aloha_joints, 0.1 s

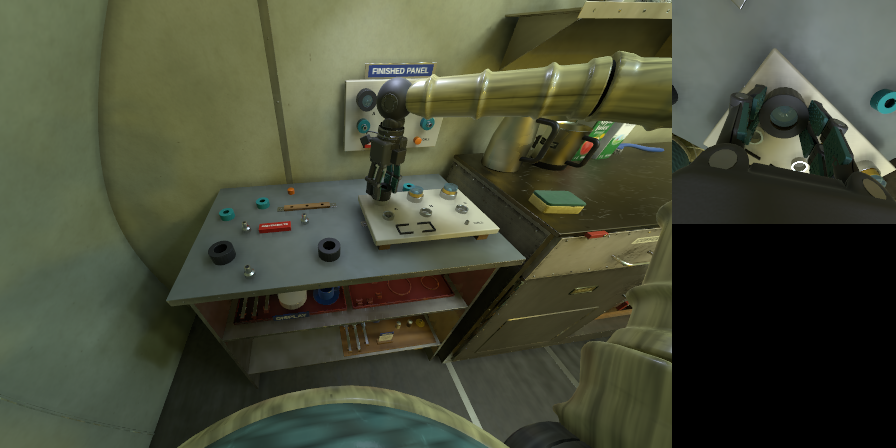R joints 134 46 55 109 -62 -82 26, 682 -225 93, 0 0 -100, 42 -91 -1, 54. Torso joints 398. Base. Head -8 40. Camera 135 -12 436, 76 -11 -64, -14 -99 0
[2.343, 0.808, 0.968, 1.895, -1.082, -1.425, 0.453, 0.49, 0.398, 0.000, 0.000, 0.000, -0.138, 0.700]

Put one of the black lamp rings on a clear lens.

[2.322, 0.816, 0.986, 1.898, -1.097, -1.431, 0.321, 0.45, 0.399, 0.000, 0.000, 0.000, -0.139, 0.699]
